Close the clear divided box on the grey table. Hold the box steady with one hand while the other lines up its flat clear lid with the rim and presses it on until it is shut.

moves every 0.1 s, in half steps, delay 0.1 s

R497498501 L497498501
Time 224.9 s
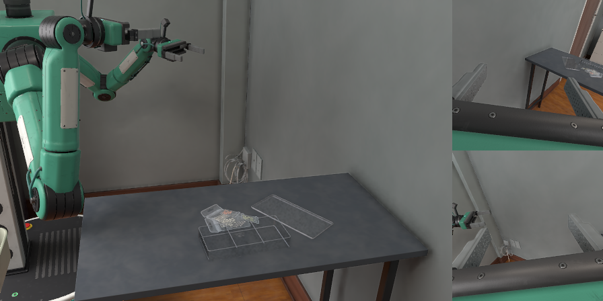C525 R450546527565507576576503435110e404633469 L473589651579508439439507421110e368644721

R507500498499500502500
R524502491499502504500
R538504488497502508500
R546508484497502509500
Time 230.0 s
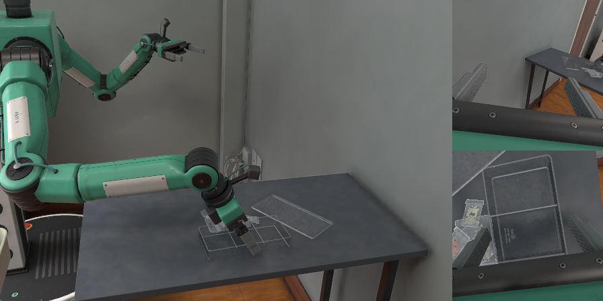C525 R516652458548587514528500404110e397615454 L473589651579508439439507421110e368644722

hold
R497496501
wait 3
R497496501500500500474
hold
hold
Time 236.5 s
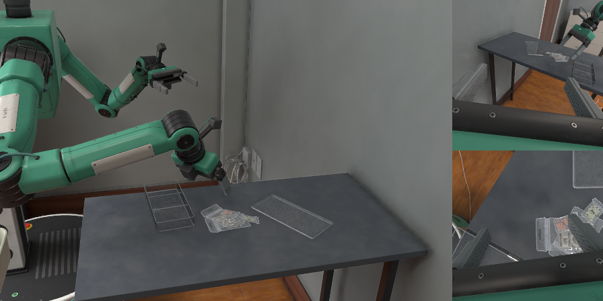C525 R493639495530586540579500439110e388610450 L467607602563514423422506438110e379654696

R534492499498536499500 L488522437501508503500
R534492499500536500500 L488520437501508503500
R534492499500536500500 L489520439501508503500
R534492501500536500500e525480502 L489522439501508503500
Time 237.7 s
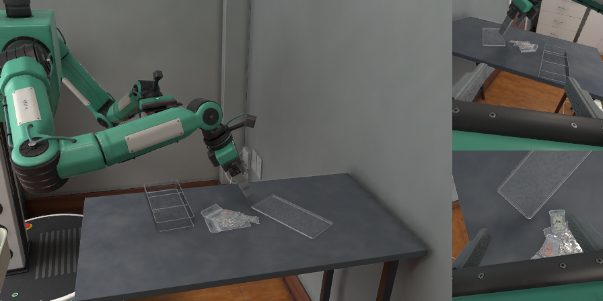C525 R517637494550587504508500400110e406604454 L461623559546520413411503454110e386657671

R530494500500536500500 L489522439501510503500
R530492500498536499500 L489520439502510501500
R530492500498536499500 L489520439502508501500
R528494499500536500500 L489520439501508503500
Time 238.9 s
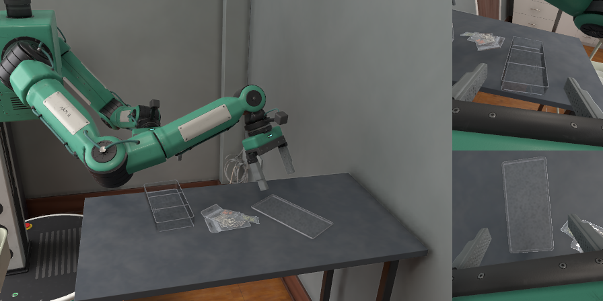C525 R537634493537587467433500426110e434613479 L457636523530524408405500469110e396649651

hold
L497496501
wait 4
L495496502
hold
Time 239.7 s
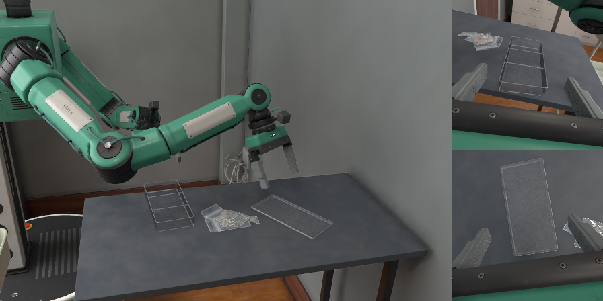C525 R538634493535587465429500429110e436612480 L456636522529524407405500470110e396648651

L497496501
hold
hold
Le511490506
Le528476518
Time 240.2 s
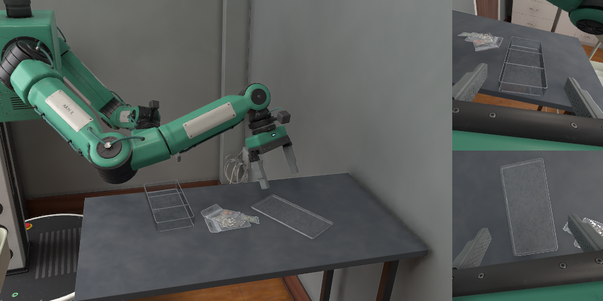C525 R538634493535587465429500429110e436612480 L456636522529524407405500470110e396649651

Le539464528
L497500503e541458529
R497498501498500499495 Le540456526
R497506501 L498504499e531466515
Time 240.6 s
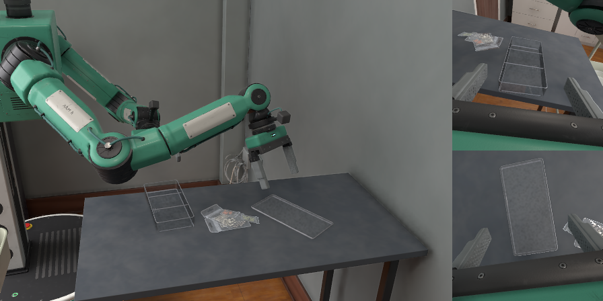C525 R538634493535587465429500429110e436612480 L456636522529524407405500470110e402642656

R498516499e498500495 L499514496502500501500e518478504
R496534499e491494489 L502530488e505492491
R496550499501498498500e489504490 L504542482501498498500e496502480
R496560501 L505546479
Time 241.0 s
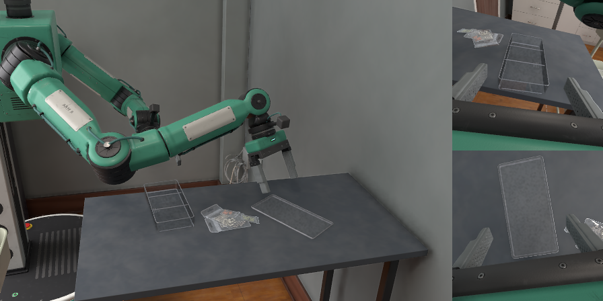C525 R538638493535587464429499429105e435612479 L457639521529524408405500470110e406638657

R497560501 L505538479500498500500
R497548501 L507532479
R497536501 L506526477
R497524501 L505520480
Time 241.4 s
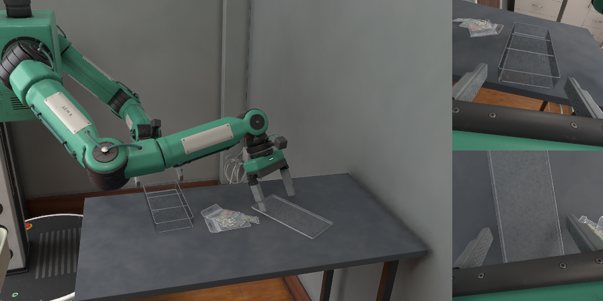C525 R538651493536587465430500429105e432615478 L458649516531524408405500468110e405639652

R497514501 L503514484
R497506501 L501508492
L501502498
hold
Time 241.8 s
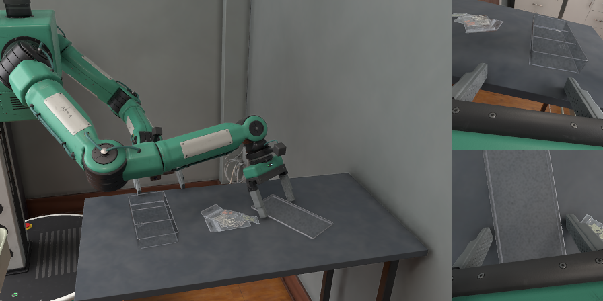C525 R538654493536586465430500429105e432617479 L460653512531524408405500468110e406637648

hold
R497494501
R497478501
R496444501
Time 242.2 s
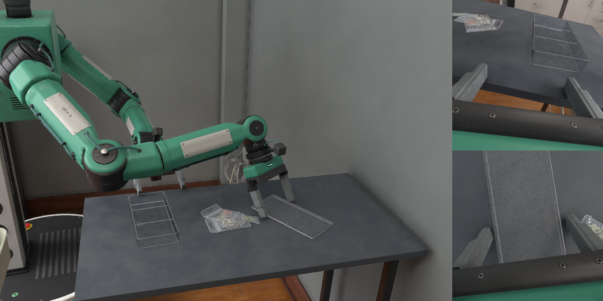C525 R538654493536586465430500429105e432616479 L460653512530525408405500469110e406637648

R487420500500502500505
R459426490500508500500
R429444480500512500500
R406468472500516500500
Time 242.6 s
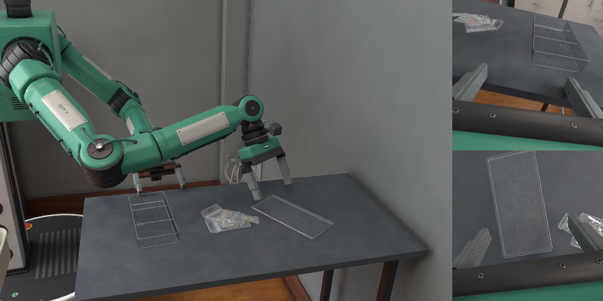C525 R532640492535586464427500431110e431612475 L460653512530524408405500469110e406637648

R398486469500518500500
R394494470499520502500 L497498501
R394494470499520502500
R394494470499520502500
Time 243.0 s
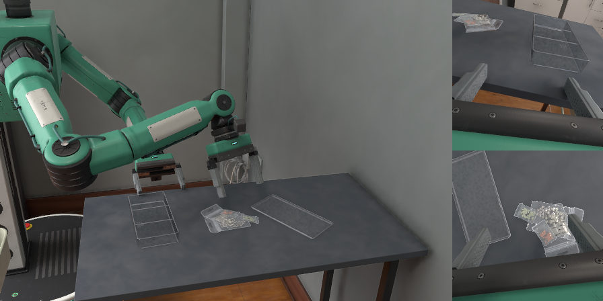C525 R510637485530586459419500442110e418606461 L460653512531525408405500469110e406637648

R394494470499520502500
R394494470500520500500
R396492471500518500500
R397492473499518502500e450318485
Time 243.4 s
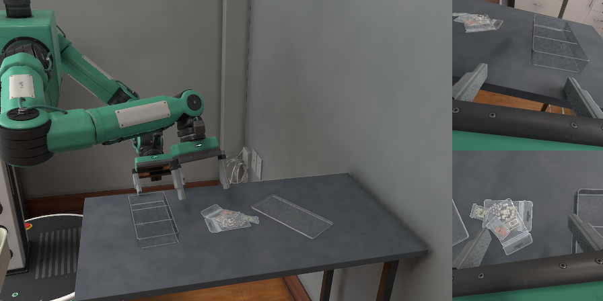C525 R488636478524586455411501454110e402585448 L460653512530525408405500469110e406637648

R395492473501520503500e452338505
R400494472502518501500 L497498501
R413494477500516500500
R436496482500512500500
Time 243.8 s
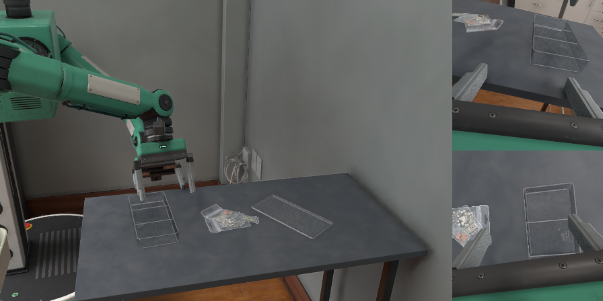C525 R466635472518586453406500466110e390549448 L460653512531524408405500468110e406637648

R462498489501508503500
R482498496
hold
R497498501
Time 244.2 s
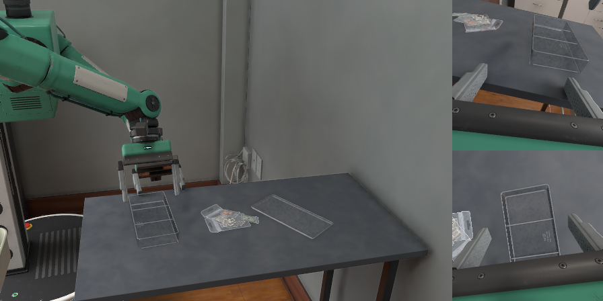C525 R459635470514587452404500470110e385540450 L460653512530525408405500469110e406637648

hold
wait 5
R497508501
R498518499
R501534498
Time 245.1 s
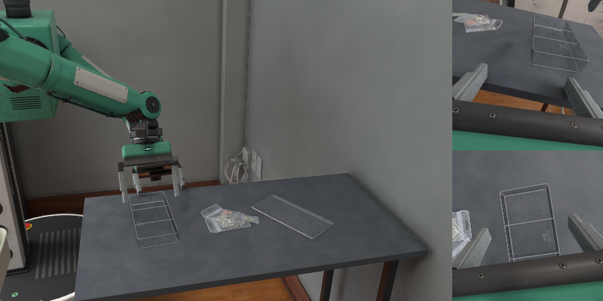C525 R459636470514587452404499470110e386541449 L460653512531525408405500468110e406637648

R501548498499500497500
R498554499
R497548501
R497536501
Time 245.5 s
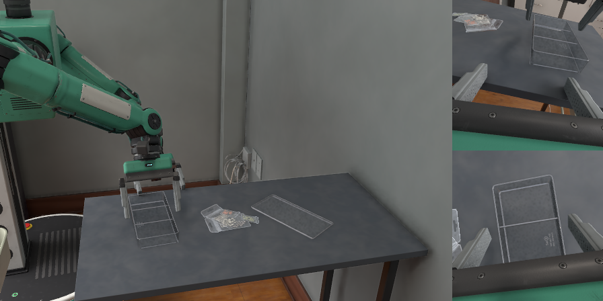C525 R459647470515586452404500470110e389547448 L460653512530525408405500469110e406637648

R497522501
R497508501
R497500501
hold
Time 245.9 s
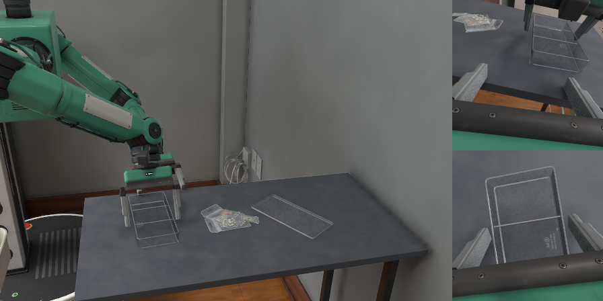C525 R459652470515586452404500470110e391551448 L460653512531525408405500469110e406637648

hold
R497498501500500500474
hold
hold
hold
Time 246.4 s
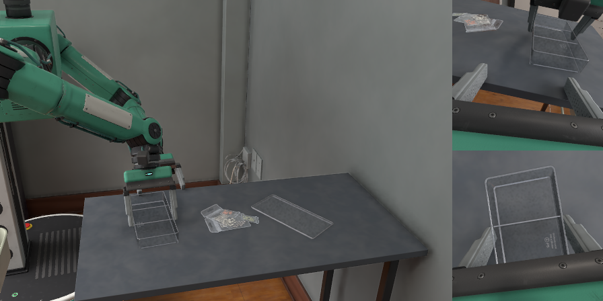C525 R459652470515586452404500470093e391551448 L460653512531525408405500469110e406637648

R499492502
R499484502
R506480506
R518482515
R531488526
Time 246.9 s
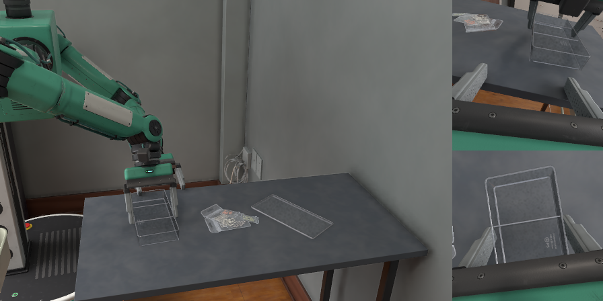C525 R460650470515586452405500470093e391551448 L460653512531525408405500469110e406637648

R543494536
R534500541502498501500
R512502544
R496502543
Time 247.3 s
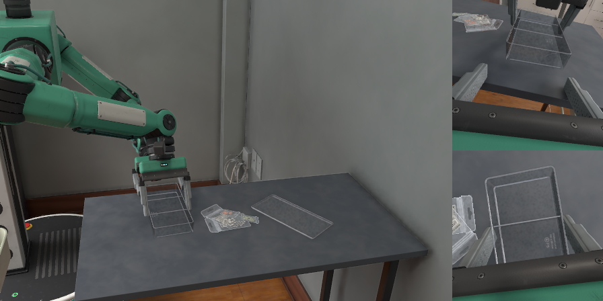C525 R468649477515587453405500470093e396565446 L460653512530525408405500469110e406637648

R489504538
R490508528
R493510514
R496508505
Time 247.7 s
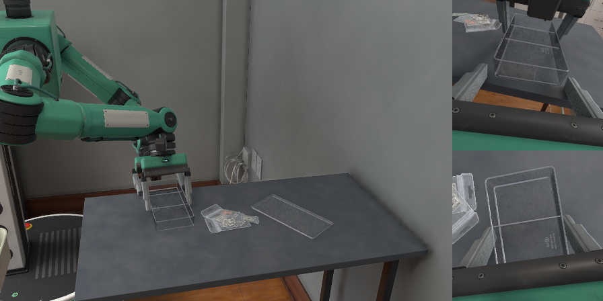C525 R467651485515587453405500470093e398575447 L460653512531525408405500469110e406637648

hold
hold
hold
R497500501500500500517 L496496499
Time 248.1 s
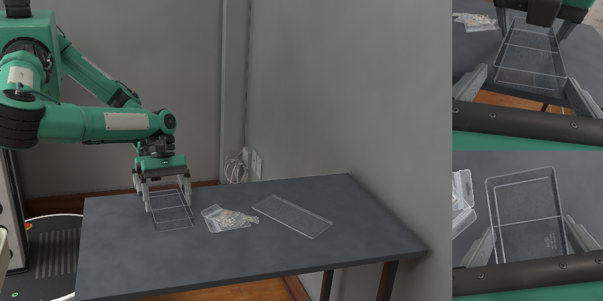C525 R467652486516586452405500470093e399576447 L460653512531525408405500468110e406637648

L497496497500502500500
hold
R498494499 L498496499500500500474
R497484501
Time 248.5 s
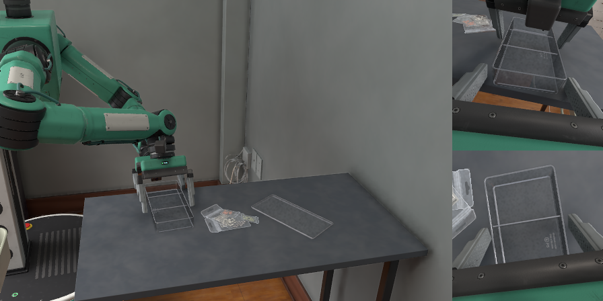C525 R467652486515586452405500470110e399576447 L460653511530525408405500469110e407635648

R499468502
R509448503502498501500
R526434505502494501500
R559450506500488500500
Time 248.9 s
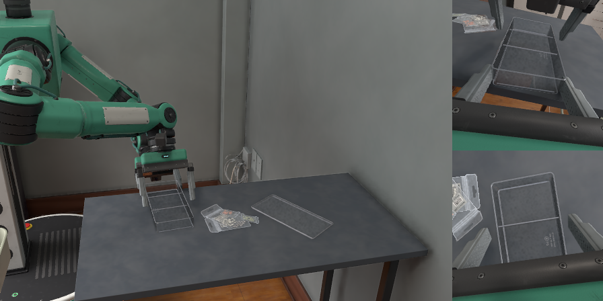C525 R468646486516587453405500469110e398573446 L460653511530525408405500469094e407636648

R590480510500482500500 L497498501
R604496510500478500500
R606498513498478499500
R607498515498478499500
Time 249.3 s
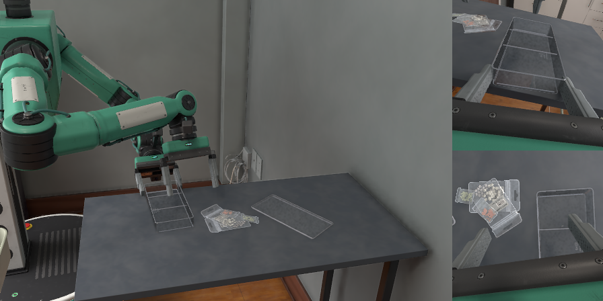C525 R486639487521587455409500458110e405591450 L460653511530525408405500469094e407636648

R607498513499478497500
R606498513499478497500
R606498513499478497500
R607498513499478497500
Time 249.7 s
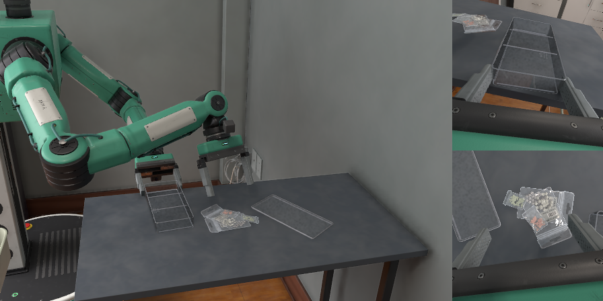C525 R509639490528587459417499444110e418606462 L460653511530525408405500469094e407636648

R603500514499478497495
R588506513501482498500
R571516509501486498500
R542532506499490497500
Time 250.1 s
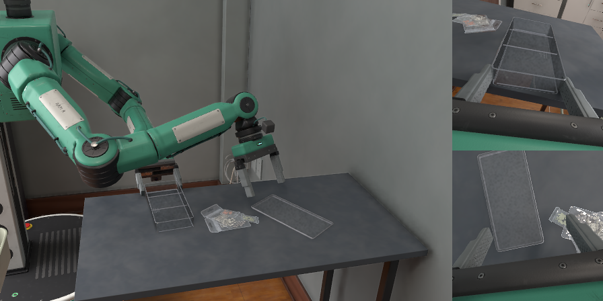C525 R532640493533587464427499432105e431610474 L460653511530525408405500469094e407636648

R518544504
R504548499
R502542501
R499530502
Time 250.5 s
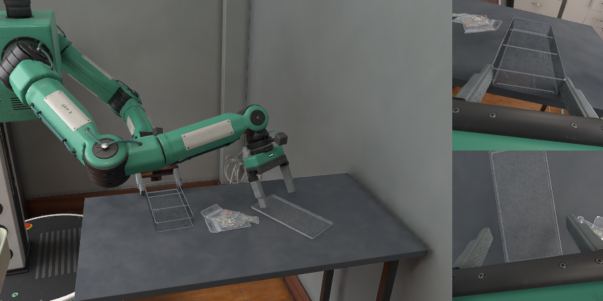C525 R538649493536587465430500429105e433613478 L460653511530525408405500469094e407636648

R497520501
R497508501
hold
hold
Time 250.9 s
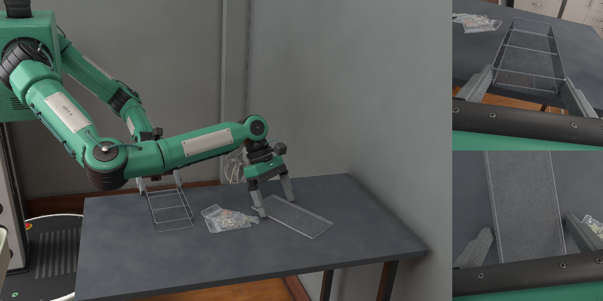C525 R538654493536586465430500429105e432615478 L460653511530525408405500469094e407636648

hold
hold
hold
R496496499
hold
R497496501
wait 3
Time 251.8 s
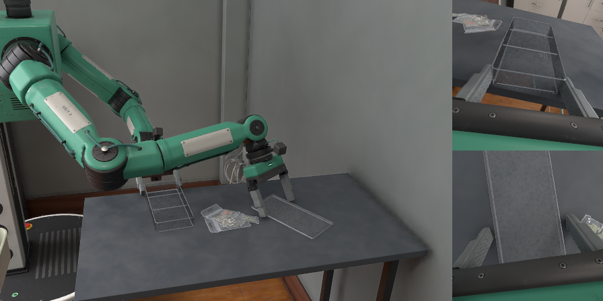C525 R538654493536586465430500429105e432615478 L460653511530525408405500469094e407636648

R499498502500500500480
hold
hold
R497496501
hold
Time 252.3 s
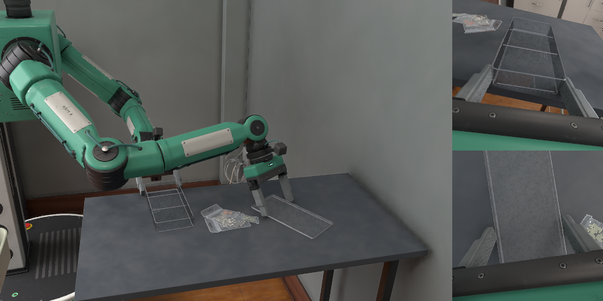C525 R538654493536587465430500429094e432615478 L460653511530525408405500469094e407636648

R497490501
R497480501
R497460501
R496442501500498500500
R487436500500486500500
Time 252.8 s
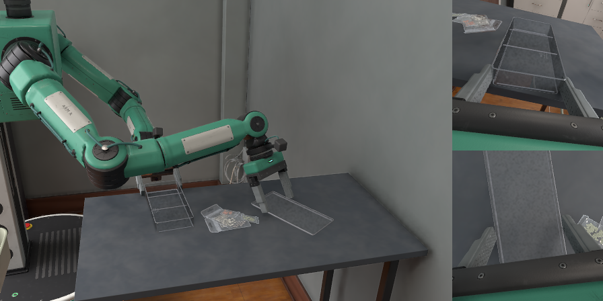C525 R538650493536586465430500429094e433614478 L460653511530525408405500469094e407636648

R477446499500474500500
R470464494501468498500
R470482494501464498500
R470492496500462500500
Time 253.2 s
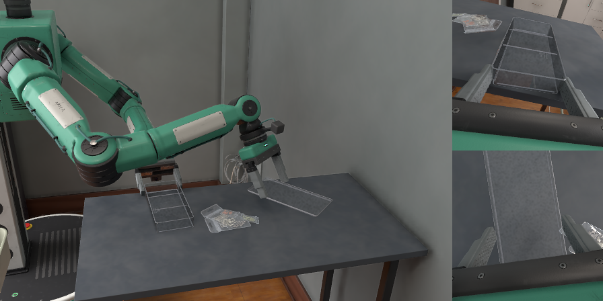C525 R534640493541586471443500418094e428608470 L460653511530525408405500469094e407636648

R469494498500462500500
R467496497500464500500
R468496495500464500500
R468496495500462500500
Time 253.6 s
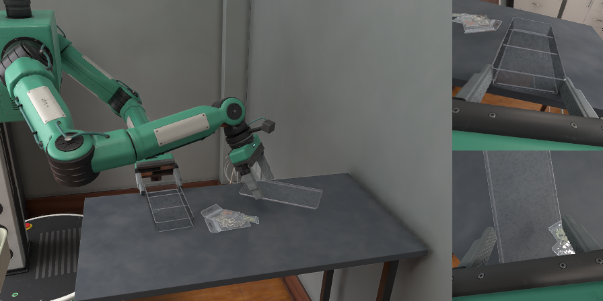C525 R527639492548587484469500405094e418603460 L460653511530525408405500469094e407636648

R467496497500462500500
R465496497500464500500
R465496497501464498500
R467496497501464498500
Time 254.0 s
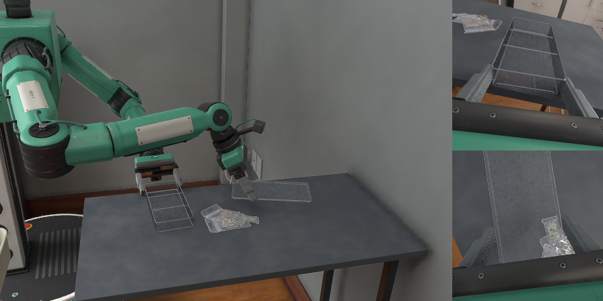C525 R520639491550587498497499400094e409593452 L460653511530525408405500469094e407636648

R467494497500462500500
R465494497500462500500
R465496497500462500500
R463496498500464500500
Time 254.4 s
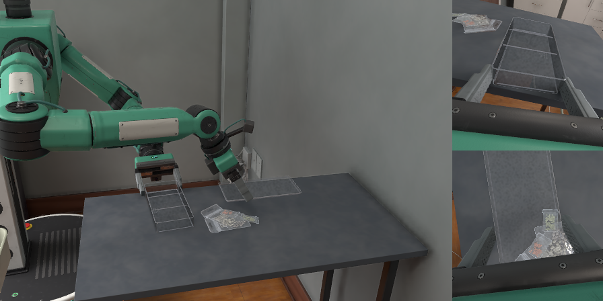C525 R513639490549586512526499403094e401580448 L460653511530525408405500469094e407636648

R463496498502464501500
R463496496500462500500
R465496497500462500500
R463496496501462498500
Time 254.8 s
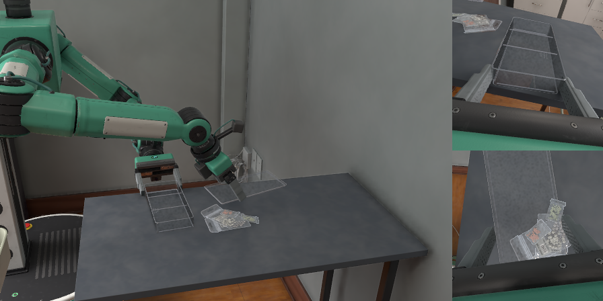C525 R506639489543587525552500414094e396569446 L460653511530525408405500469094e407636648

R463496496501462498500
R461496495500462500500
R461496495500462500500
R461496495500462500500
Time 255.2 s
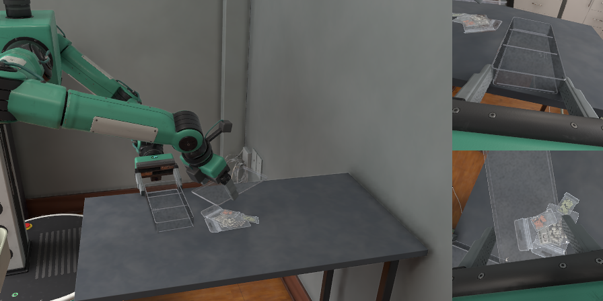C525 R498639488534587537574500433094e393562446 L460653511530525408405500469094e407636648

R461496495500462500500
R461496495500462500500
R461496495500462500500
R461498495500462500500
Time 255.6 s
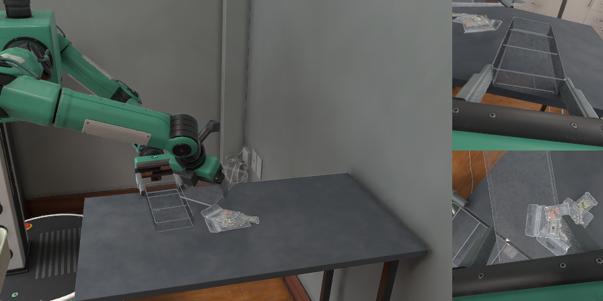C525 R490638486522587545590500457094e391560445 L460653511530525408405500469094e407636648

R460498493500462500500
R460496493500464500500
R460496493500464500500
R460496493500462500500
